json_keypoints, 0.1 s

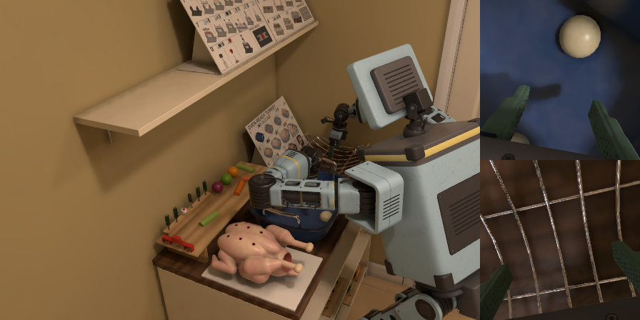R 657 -170 87, 12 7 -99, 50 -86 0, 110. L 405 185 81, 0 -2 -100, -74 67 -1, 66. Base. Camera -703 1115 1097, 76 -42 -49, -52 -85 -7
{"right": {"points": [642.0, -178.1, 206.2, 624.1, -113.3, 87.5, 689.5, -225.7, 87.5]}, "left": {"points": [405.0, 187.3, 201.1, 372.5, 214.3, 80.8, 436.7, 156.7, 81.4]}, "base": [0.0, 0.0, 0.000]}

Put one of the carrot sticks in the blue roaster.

{"right": {"points": [641.9, -178.0, 206.2, 624.1, -113.2, 87.4, 689.5, -225.6, 87.5]}, "left": {"points": [430.5, 209.0, 209.4, 395.7, 229.2, 89.1, 465.1, 185.1, 89.7]}, "base": [0.0, -0.1, 0.000]}
